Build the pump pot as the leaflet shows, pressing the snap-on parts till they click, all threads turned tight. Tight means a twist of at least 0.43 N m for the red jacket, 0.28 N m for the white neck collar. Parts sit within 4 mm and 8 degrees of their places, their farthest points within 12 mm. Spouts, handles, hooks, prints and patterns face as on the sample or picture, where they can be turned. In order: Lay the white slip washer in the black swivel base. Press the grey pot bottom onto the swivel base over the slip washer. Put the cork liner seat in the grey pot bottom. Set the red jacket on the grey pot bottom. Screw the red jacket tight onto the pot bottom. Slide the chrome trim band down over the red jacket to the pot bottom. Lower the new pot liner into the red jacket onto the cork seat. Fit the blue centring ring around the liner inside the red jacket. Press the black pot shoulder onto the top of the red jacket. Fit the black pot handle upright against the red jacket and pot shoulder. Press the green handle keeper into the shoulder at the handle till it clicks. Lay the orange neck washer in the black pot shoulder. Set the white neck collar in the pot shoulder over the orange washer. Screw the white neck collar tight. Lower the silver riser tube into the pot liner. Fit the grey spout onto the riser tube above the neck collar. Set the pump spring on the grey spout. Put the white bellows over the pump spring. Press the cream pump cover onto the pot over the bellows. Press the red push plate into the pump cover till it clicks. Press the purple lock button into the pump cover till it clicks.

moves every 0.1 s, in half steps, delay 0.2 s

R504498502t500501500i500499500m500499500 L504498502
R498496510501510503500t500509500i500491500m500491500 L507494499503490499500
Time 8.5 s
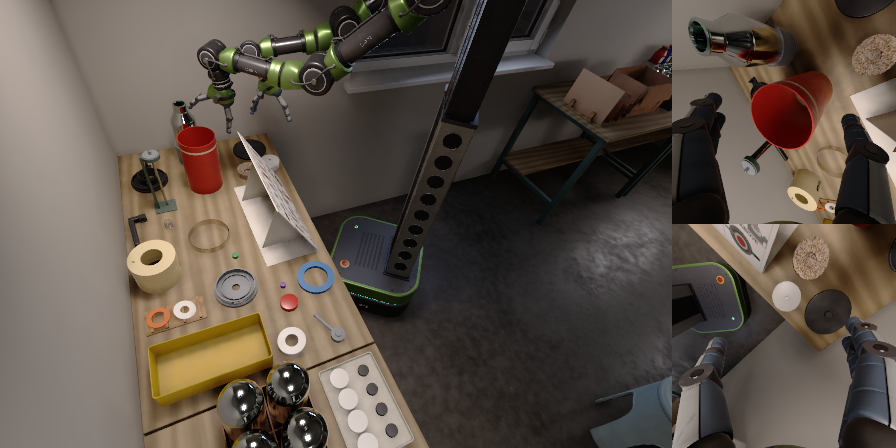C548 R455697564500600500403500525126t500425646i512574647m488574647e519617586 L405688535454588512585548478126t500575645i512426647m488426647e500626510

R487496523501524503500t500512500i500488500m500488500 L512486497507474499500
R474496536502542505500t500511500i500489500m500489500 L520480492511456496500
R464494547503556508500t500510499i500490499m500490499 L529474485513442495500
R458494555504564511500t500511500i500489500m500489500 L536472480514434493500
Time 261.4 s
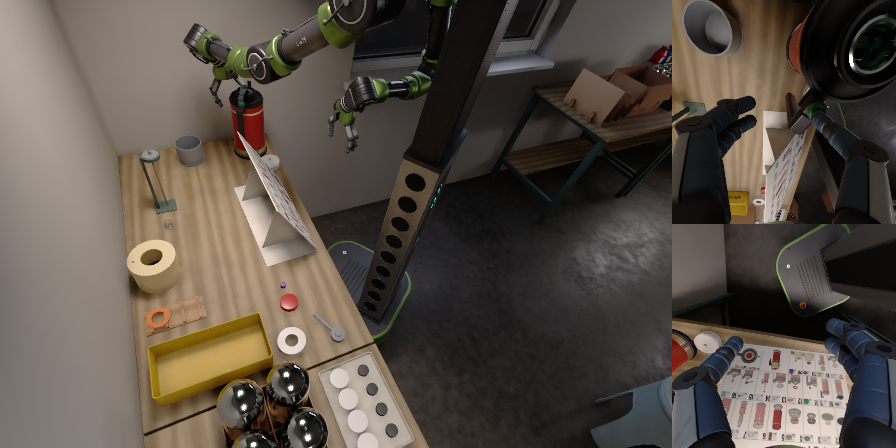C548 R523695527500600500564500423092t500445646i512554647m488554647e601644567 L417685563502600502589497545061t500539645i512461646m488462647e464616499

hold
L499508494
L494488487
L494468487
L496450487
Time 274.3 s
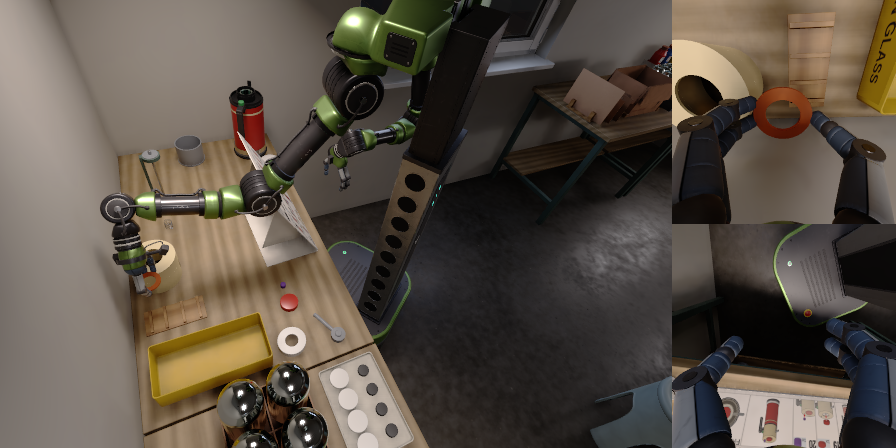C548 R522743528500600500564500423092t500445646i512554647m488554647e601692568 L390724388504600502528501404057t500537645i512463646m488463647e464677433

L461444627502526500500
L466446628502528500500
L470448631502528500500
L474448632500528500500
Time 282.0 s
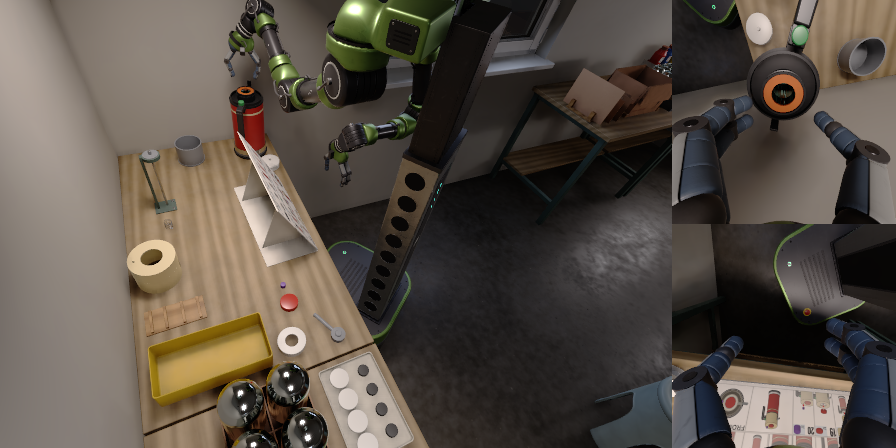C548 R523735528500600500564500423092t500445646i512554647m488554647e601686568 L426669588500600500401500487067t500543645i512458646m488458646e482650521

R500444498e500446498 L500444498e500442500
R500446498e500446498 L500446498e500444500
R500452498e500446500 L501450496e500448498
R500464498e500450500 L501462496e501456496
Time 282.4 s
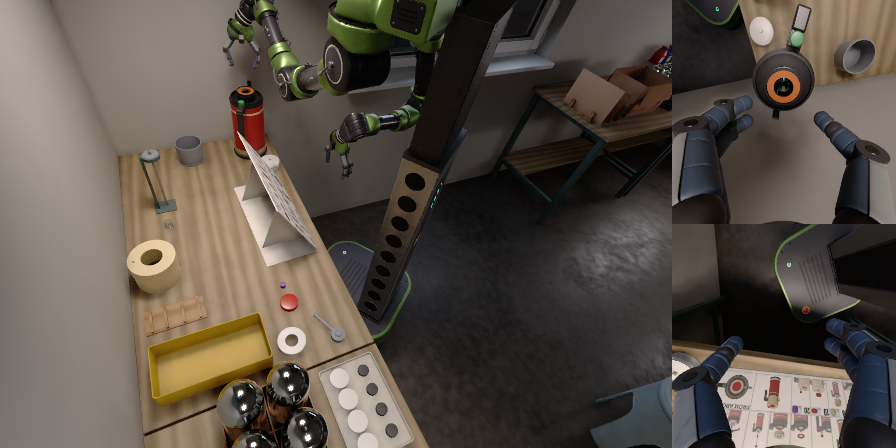C548 R523725528500600500564500423092t500445646i512554647m488554647e601677568 L426659588500600500401500487067t500543645i512458646m488458646e482640522

hold
hold
hold
hold
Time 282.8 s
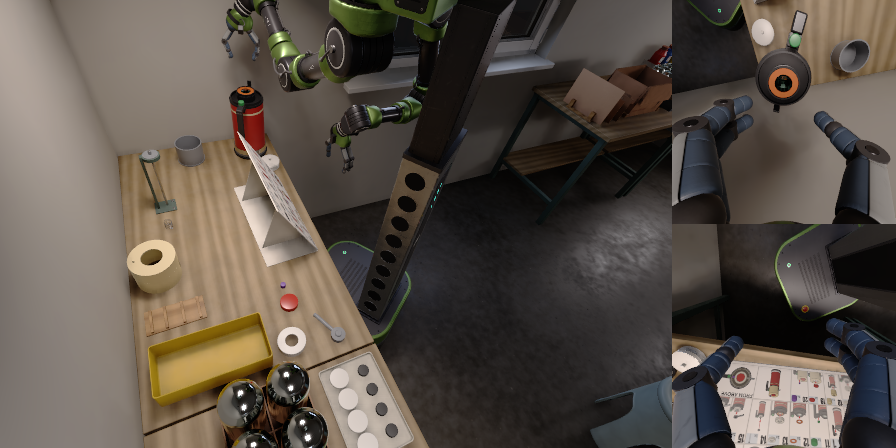C548 R523719528500600500564500423092t500445646i512554647m488554647e601669568 L426653588500600500401500487067t500543645i512458646m488458646e482633521

L497510469500494500500t500503500i500498500m500498500
L492524436498486498500t500511500i500489500m500489500
L486540400498480498500t500514500i500486500m500486500
L484548380499474496500
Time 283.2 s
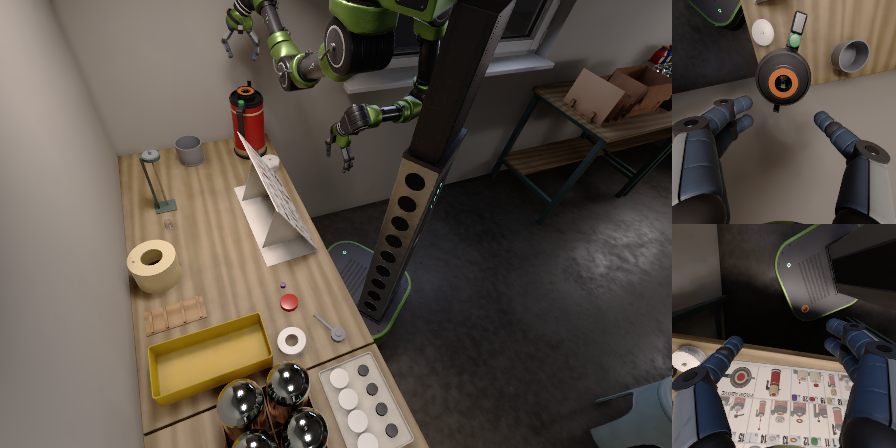C548 R522719528500600500564500423092t500445646i512554647m488554647e601668568 L426653587500600500401500486068t500543645i512458646m488458646e482633521

L482552367499472496500
L484554364499472496500
L486554364499472496500
L487554362501472496500
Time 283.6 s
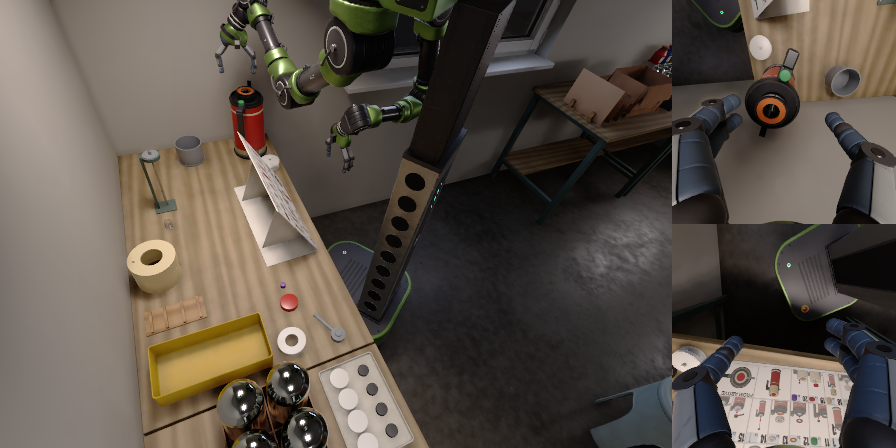C548 R523719528500600500564500423092t500445646i512554647m488554647e601668568 L424659573501600499403501475093t500556646i512445646m488445647e482644510

L488554362500472498500
L491552361500472498500
L493552361500472498500
L493550361500472498500
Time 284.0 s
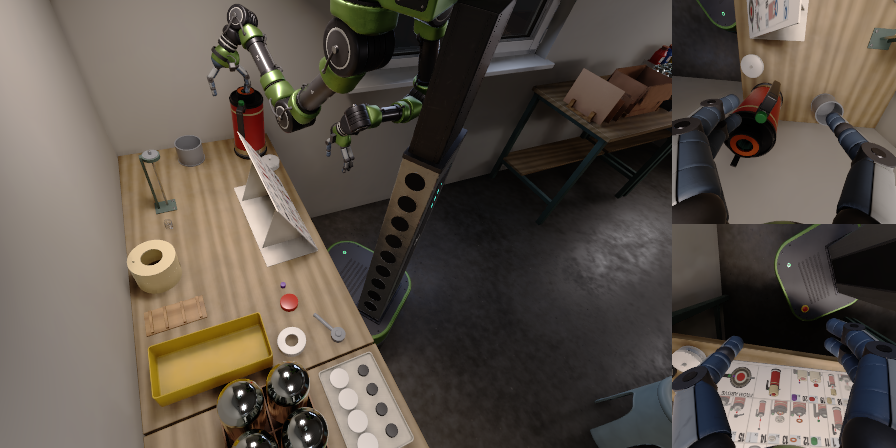C548 R522719528500600500564500423092t500445646i512554647m488554647e601668568 L421670548504600500409504458095t500557645i512444646m488444646e483655496

L495550361500470498500
L499548360500470498500
L503548361499470496500
L507546361499470496500
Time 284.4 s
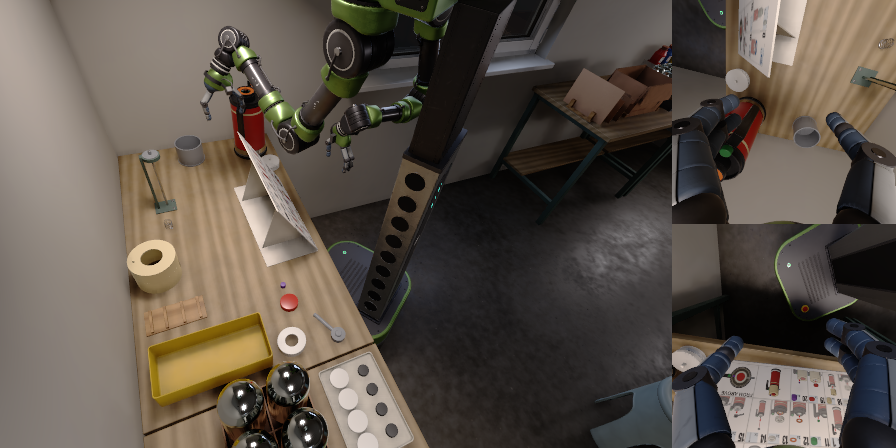C548 R522719528500600500564500423092t500445646i512554647m488554647e601668568 L420678525505600502417505444095t500557645i512444646m488444646e487663482

L513548362499468496500
L521548362499466496500
L529550365499464494500
L535550366497464493500
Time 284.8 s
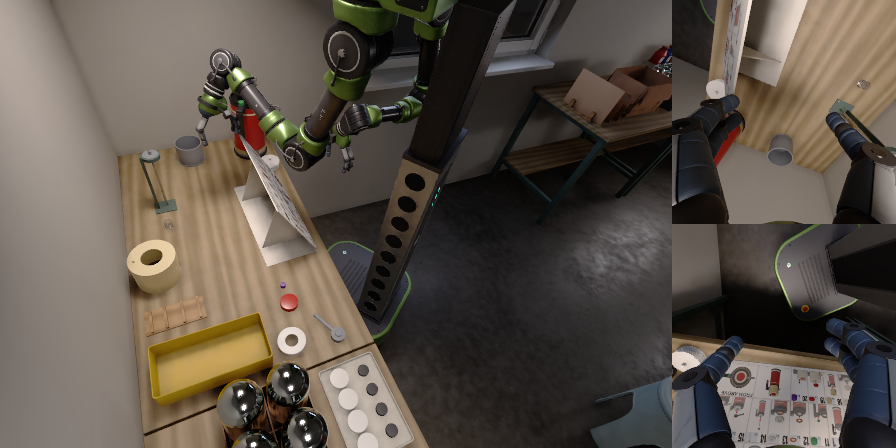C548 R522719528500600500564500423092t500445646i512554647m488554647e601668568 L420686502507600503428507431095t500557645i512444646m488444646e493669470

L540552369497464491500
L544552369497462491500
L548552372497462491500
L550550372497460493500
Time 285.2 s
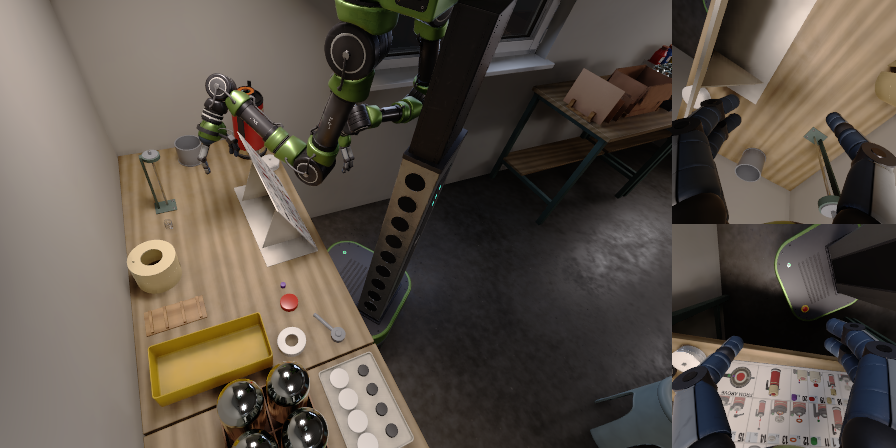C548 R522719528500600500564500423092t500445646i512554647m488554647e601668567 L425695480510599504444509418095t500557645i512444646m488444646e502672460

L554550373495462493500
L556550373495462493500
L558550374495462493500
L559548374497460495500
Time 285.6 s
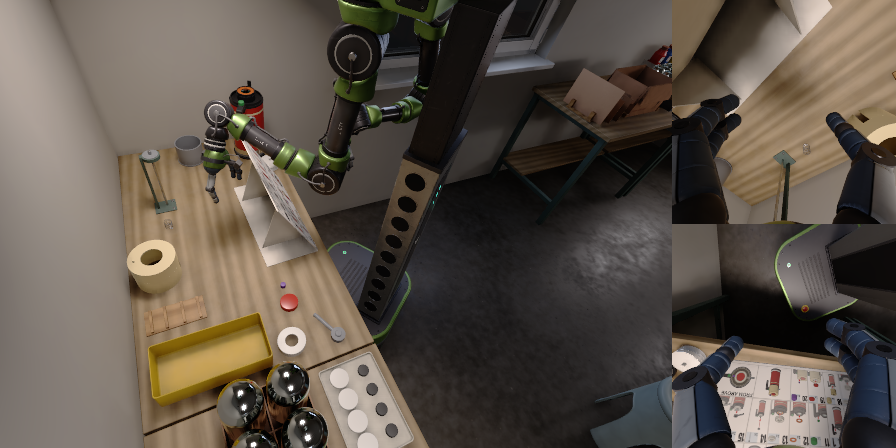C548 R522719528500600500564500423092t500445646i512554647m488554647e601668567 L432702462513599506462511408095t500557645i512444646m488444646e512674454

L561548374495460495500
L561546374495460495500
L563546377495462495500
L565548377494462497500
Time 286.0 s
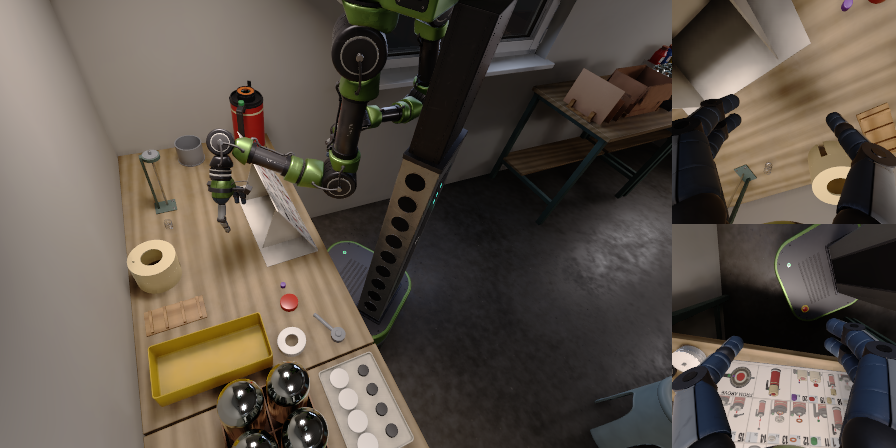C548 R522719528500600500564500423092t500445646i512554647m488554647e601668567 L442712438515599508486510401095t500557645i512444646m488444646e520674452

L567548377494462499500
L571546378492462499500
L573546380492462499500
L576544383492462501500
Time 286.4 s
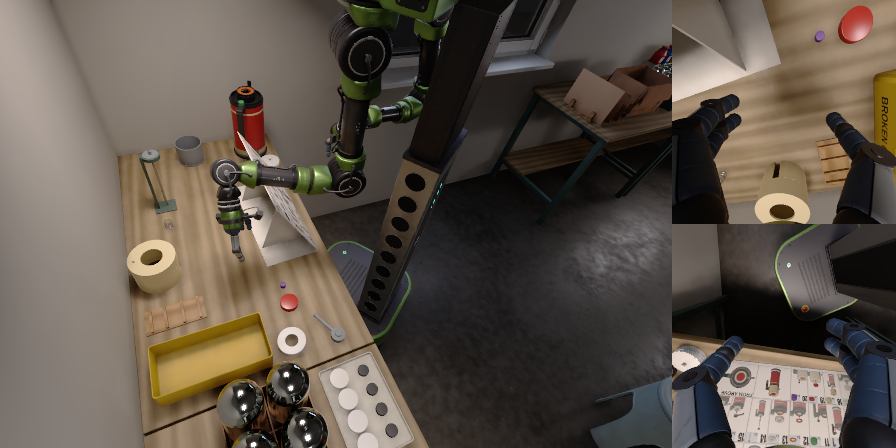C548 R522719528500600500564500423092t500445646i512554647m488554647e601668567 L452720418515598509508508401095t500557645i512444646m488444646e525674454

R502500500 L578544383491462503500
L582544386491464503500
L584544386489464504500
L585544389489464506500
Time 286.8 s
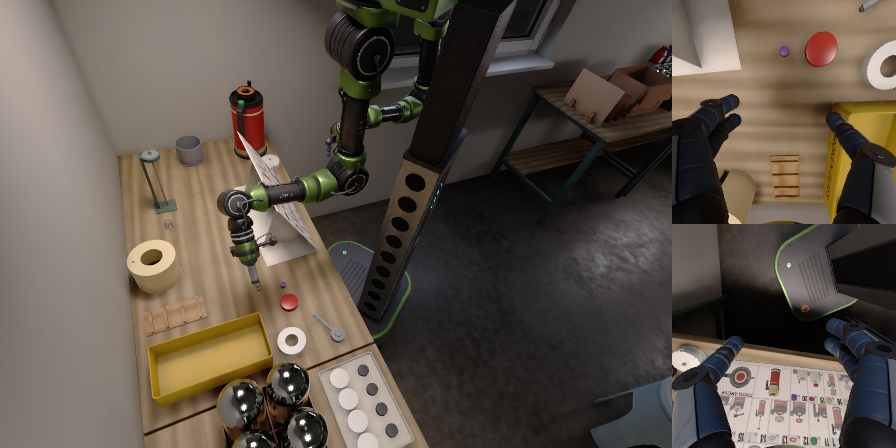C548 R522719528500600500564500423092t500445646i512554647m488554647e601668567 L465727398513599509530505405095t500557645i512444646m488444646e525674456

L587544389489464506500
L587546393488464508500
L580548398488464508500
L572550409488466508500
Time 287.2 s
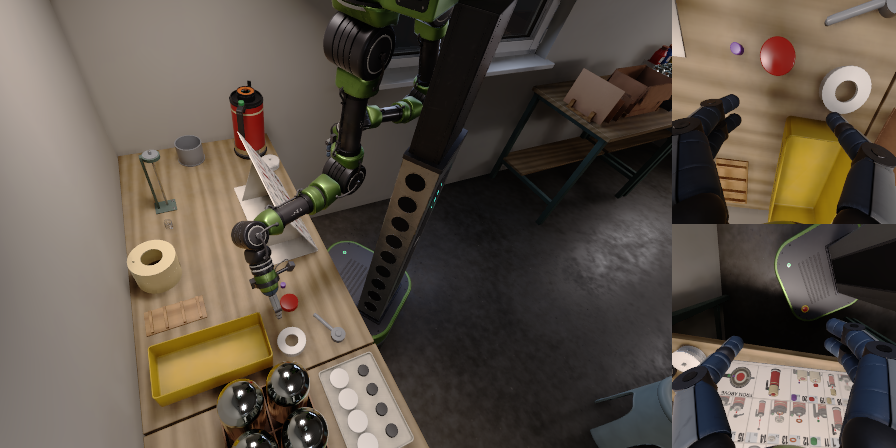C548 R523719528500600500564500423092t500445646i512554647m488554647e601668567 L478735380508599507549502413095t500557645i512444646m488444646e522674456

L557548428488472508500
L541542448491478507500
L523528469493486505500
hold
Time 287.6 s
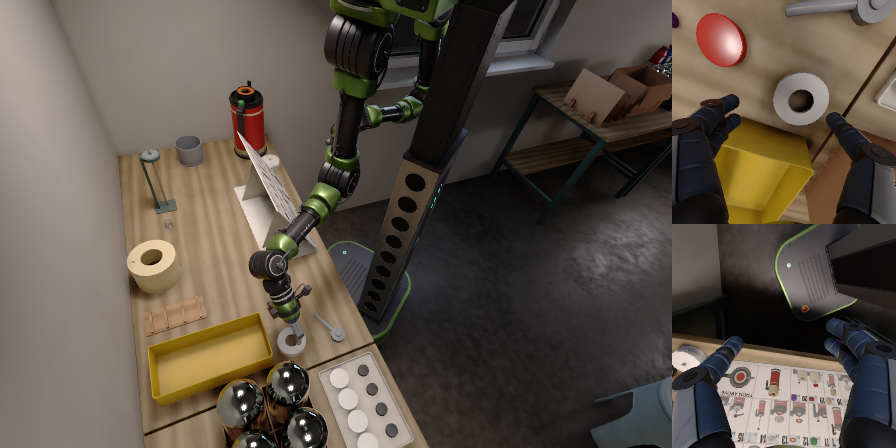C548 R523719528500600500564500423092t500445646i512554647m488554647e601668567 L490743365502600503565501424095t500557645i512444646m488444646e519674451

L503504494
hold
hold
hold
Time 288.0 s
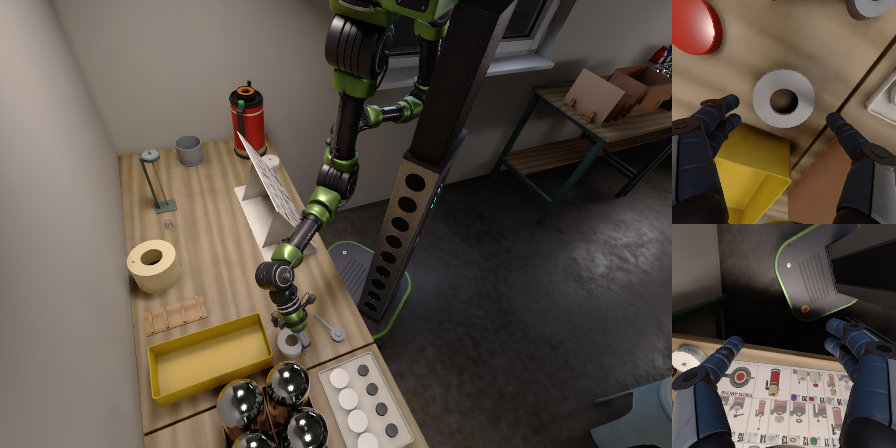C548 R523719528500600500564500423092t500445646i512554647m488554647e601668568 L493747361500600500569500428095t500557645i512444646m488444646e518674449

hold
L502500502
L501500504
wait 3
L502518500
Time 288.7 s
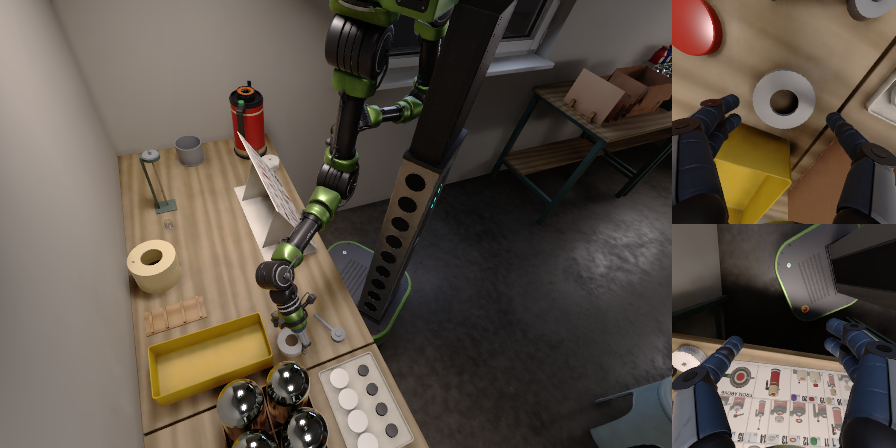C548 R523719528500600500564500423092t500445646i512554647m488554647e601668568 L493747361500600500569500428095t500557645i512444646m488444646e518674450

L504536501
L504546501
L502544500
hold
L500514500
